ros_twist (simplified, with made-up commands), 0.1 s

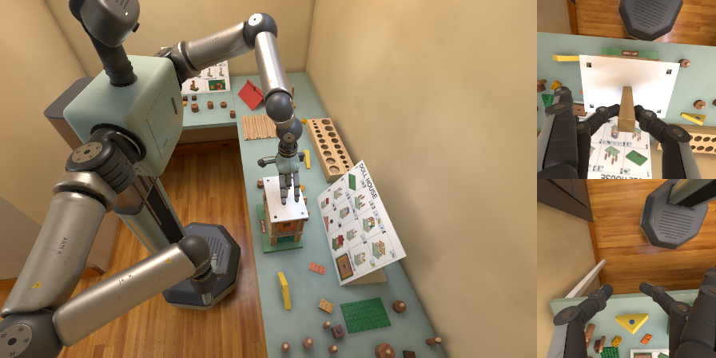R 299 -372 190, -1 0 -100, -26 97 1, 37, tips 0 -29 145, 23 102 129, 0 26 147, -23 101 131. L 511 -28 328, 3 -2 -100, -25 97 -2, 13, tips 0 17 144, 23 -84 143, 0 -14 146, -23 -78 145. Base. Camera 489 -596 1035, -4 63 -78, 100 9 2

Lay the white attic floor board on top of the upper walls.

right_twist: {linear: {x: 0.000, y: 0.000, z: 0.000}, angular: {x: 0.00, y: 0.00, z: 0.00}}
right_gripper: {position: 0.037}
right_thumb: {thumb_x: 0.000, thumb_y: 0.000, thumb_z: 0.000}
right_index: {index_x: 0.000, index_y: 0.000, index_z: 0.000}
right_middle: {middle_x: 0.000, middle_y: 0.000, middle_z: 0.000}
right_ring: {ring_x: 0.000, ring_y: 0.000, ring_z: 0.000}
left_twist: {linear: {x: 0.000, y: -0.003, z: -0.024}, angular: {x: 0.00, y: 0.00, z: 0.00}}
left_gripper: {position: 0.000}
left_thumb: {thumb_x: 0.000, thumb_y: 0.000, thumb_z: 0.000}
left_index: {index_x: 0.000, index_y: 0.000, index_z: 0.000}
left_middle: {middle_x: 0.000, middle_y: 0.000, middle_z: 0.000}
left_ring: {ring_x: 0.000, ring_y: 0.000, ring_z: 0.000}
cmd_vel: {linear: {x: 0.000, y: 0.000}, angular: {z: 0.00}}
